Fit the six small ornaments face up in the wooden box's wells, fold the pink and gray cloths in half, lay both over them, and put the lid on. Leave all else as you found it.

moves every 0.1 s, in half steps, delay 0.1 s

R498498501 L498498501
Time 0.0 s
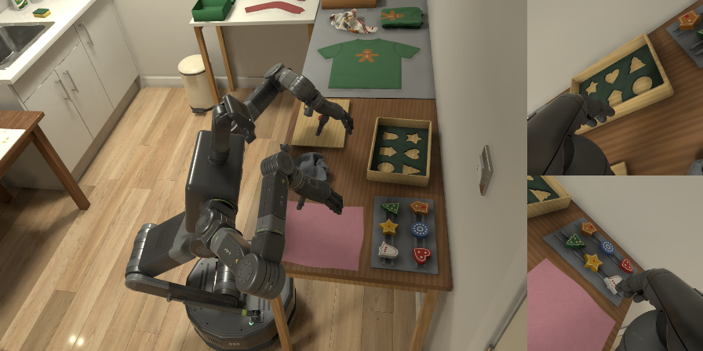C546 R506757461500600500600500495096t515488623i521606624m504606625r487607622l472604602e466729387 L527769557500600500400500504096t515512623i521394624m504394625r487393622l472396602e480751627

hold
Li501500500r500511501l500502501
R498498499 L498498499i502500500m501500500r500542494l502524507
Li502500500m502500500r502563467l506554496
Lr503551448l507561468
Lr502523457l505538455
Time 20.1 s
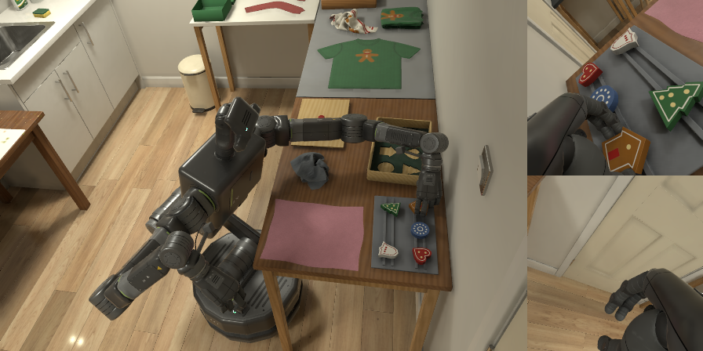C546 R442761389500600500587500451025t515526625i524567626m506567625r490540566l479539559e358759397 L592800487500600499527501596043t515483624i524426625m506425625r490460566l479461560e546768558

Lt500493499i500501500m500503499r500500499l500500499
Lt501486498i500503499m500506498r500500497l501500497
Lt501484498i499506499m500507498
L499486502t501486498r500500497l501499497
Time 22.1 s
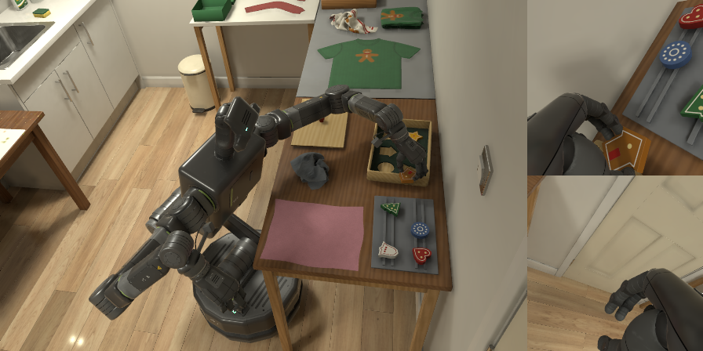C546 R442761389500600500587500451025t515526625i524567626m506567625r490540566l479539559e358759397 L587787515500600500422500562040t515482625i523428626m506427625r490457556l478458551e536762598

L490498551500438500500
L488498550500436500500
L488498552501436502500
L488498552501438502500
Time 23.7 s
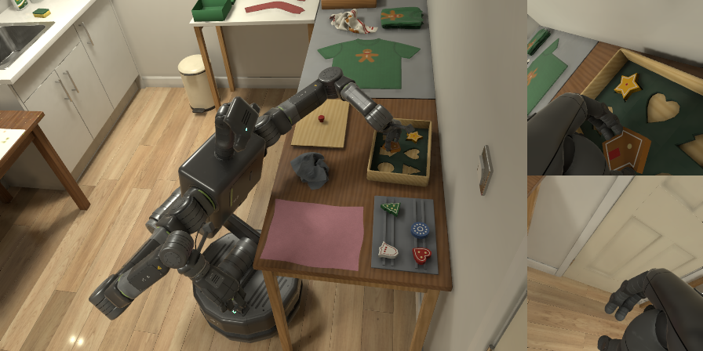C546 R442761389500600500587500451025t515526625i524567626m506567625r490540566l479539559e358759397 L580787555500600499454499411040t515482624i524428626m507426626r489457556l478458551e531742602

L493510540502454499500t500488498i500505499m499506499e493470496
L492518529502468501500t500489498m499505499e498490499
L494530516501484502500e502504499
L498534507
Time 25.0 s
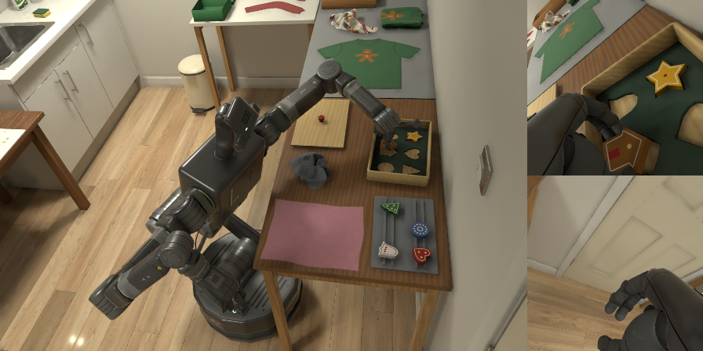C546 R442761389500600500587500451025t515526625i524567626m506567625r490540566l479539559e358759397 L579794563500600500482500402040t515482624i524428625m506426626r489457556l478458551e530739602

L499520498
L499522498
L500514500
L500510500
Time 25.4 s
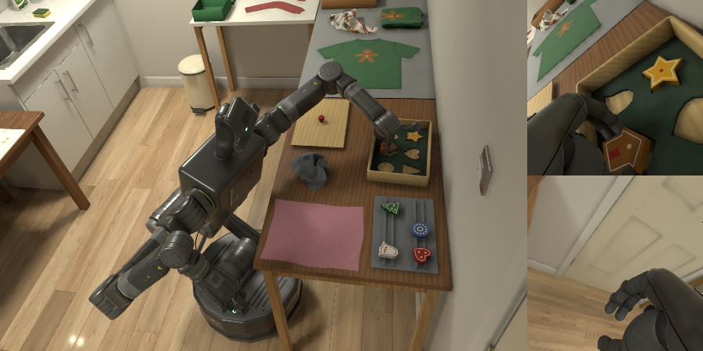C546 R442761389500600500587500451025t515526625i524567626m506567625r490540566l479539559e358759397 L579798562500600500482500402040t515482624i524428625m506426626r489457556l478458551e531741601

L499510502
L499510502
L498508501t502489499i499505499
L498504501
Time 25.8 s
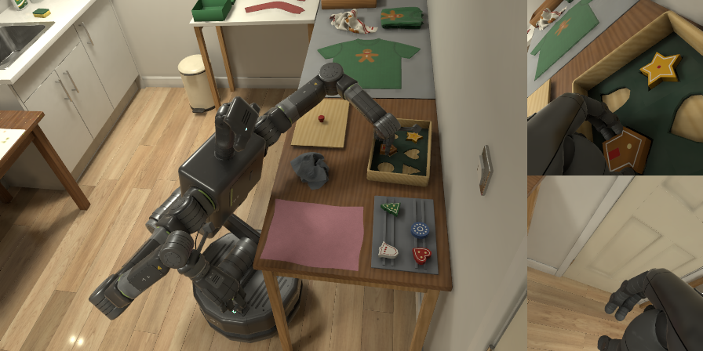C546 R442761389500600500587500451025t515526625i524567626m506567625r490540566l479539559e358759397 L579800562500600500482500402040t515482624i524428625m506426626r489457556l478458551e531741601

hold
hold
hold
Lt500495499i500503499m500503499
Lt499500500i500501500m500501500
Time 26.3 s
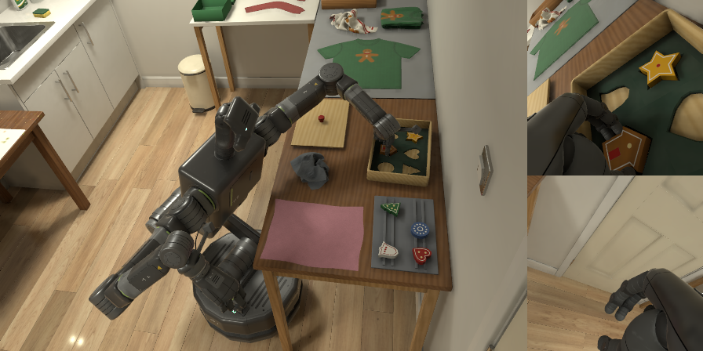C546 R442761389500600500587500451025t515526625i524567626m506567625r490540566l479539559e358759397 L579801562500600500482500402040t516482624i523427625m506426626r489457556l478458551e531741601

Lt500501500i500499500m500499500
Lt500501500i500498500m500498500
Lt500502500i500497500m500497500
Lt500503500i500497500m500497500
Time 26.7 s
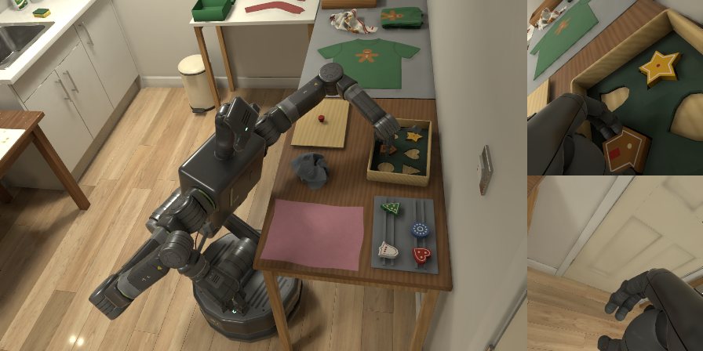C546 R442761389500600500587500451025t515526625i524567626m506567625r490540566l479539559e358759397 L579801562500600500482500402044t515484624i523425625m506424626r489457556l478458551e531741601

Lt500505500i500494500m500494500r500502504l500501503
Lt500503500r500501503
Lt500502500i500496500m500497499r500502507l501502506
Lr500500504l501500504
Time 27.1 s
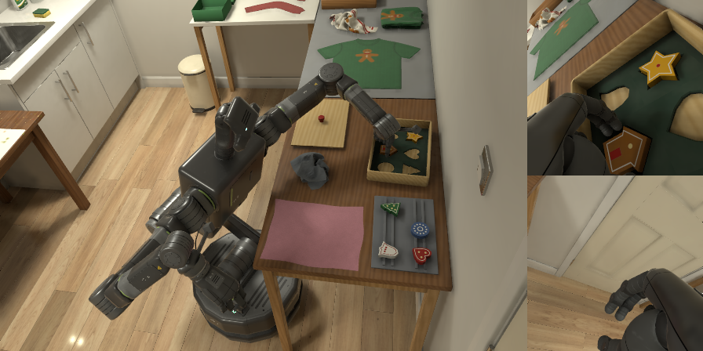C546 R442761389500600500587500451025t515526625i524567626m506567625r490540566l479539559e358759397 L579801562500600500482500402054t515488624i523420625m506418626r490458559l478459553e531741601

L498486501r500500504
L498466501r500500502l500500502
L498442492500504500500r500500502
L496430478500510500500e497468489
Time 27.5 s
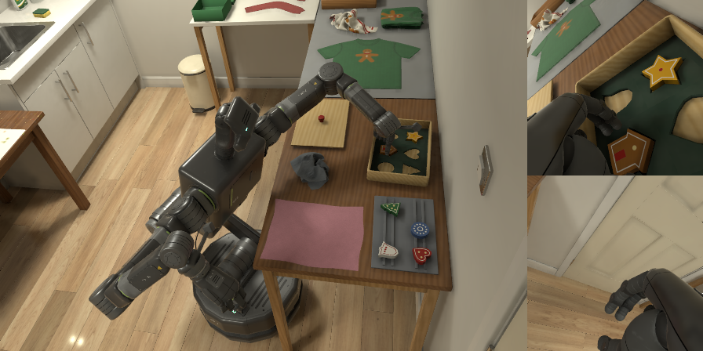C546 R442761389500600500587500451025t515526625i524567626m506567625r490540566l479539559e358759397 L579796562500600500482500402055t515488624i523419625m506418625r490459564l478460558e531741601

L494440475500512500500r500501501l501500501
L495466485500508500500
Lr500501501
Ll500501501
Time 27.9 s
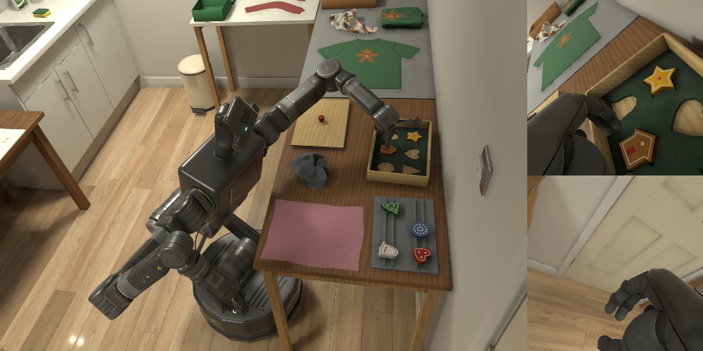C546 R442761389500600500587500451025t515526625i524567626m506567625r490540566l479539559e358759397 L578787558500600500476500403055t515488624i523419625m506418625r490459565l479460559e530736599

hold
L496498495499504498500t500503500i500497500m500497500
L492498459499520498500t500508500i500491500m500492500
L486498417500540500500t500509500i500491500m500491500
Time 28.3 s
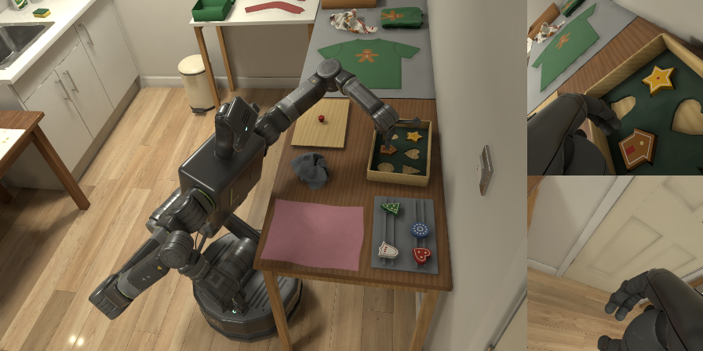C546 R442761389500600500587500451025t515526625i524567626m506567625r490540566l479539559e358759397 L578787557500600500474500404058t515489624i523417625m506416625r490460566l478461560e530736599

L481498393500552500500
L479498387500556500500e515472445
L480498391500554500500e514472442
L480496391500554500500e513476444
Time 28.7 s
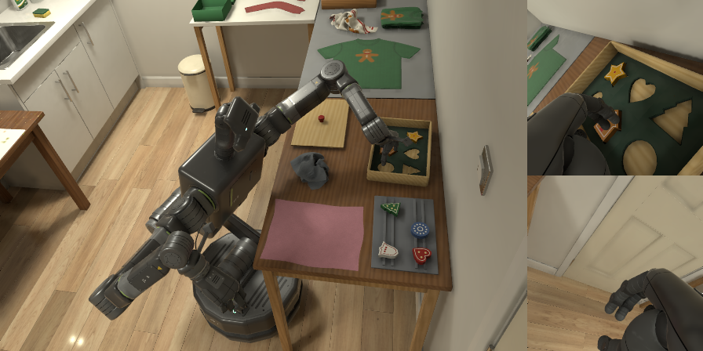C546 R442761389500600500587500451025t515526625i524567626m506567625r490540566l479539559e358759397 L574787536500600500442500419073t515497624i523409625m506409625r490460566l478461560e533732591

L480498391498554501500e513482444
L480498391498554501500e511484445
L480498391498554501500e510488443
L481498393500554500500e509492441
